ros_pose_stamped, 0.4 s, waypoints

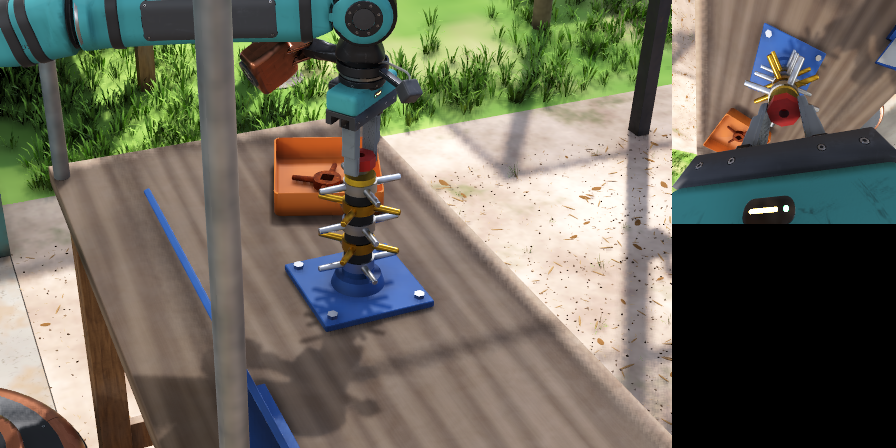R 683 -285 217, 0 0 -100, -82 -57 0, 38. Camera 103 -1528 951, 34 78 -52, 92 -40 1
pose: {position: {x: 0.6826, y: -0.2849, z: 0.2169}, orientation: {x: -0.885, y: 0.465, z: -0.001, w: 0.002}}
gripper: {position: 0.0381}

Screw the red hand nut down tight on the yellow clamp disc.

pose: {position: {x: 0.6825, y: -0.2847, z: 0.2165}, orientation: {x: -0.740, y: 0.672, z: -0.001, w: 0.001}}
gripper: {position: 0.0261}
